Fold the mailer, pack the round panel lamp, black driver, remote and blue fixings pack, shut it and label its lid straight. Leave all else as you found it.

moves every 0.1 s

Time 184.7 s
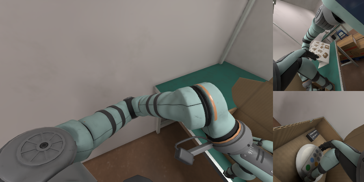C545 R603629273500600500465500593081t513488602i518588604m503589605e625550189 L551575247528593475431538562081t513509604i518414605m503411605e485593311 E534535

R498474500t500496497i500503499m500504499 L482450509e503458522
R498461499t500495497i500507496m500506497 L478452510e497459521
R498454499t500498499i500504498m500504498 L474454512e491461519
R496455498500499500500t502500500 L470457514e485464518
R488462493499493500500t501501501i500503498 L466462516e477470517
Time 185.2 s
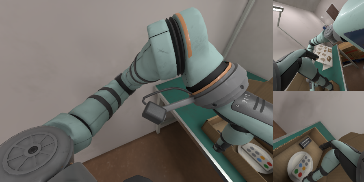C545 R602608272500600500463500593081t514484601i518591603m503594603e624541183 L538550253528593475431538562081t513509604i518414605m503411605e482570322 E534535

R479470485498487499500t501500500i500503498 L462468519500500501500e470476516
R471481479497482498500i500503498 L458476521e462485515
R468491477497481499500t499500500i500503498 L458484521e460494511
R479496485498487500500 L473492514
R492498495t499500500 L491497505
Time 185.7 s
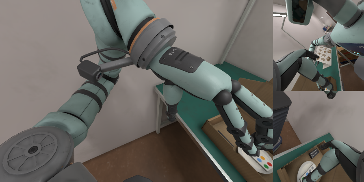C545 R591601263503600497440504580081t513485601i517591603m503594603e623537179 L520541262528593475431538562081t513509604i518414605m503411605e466562329 E534535

hold
hold
L499499499
hold
R498499499 L497499499
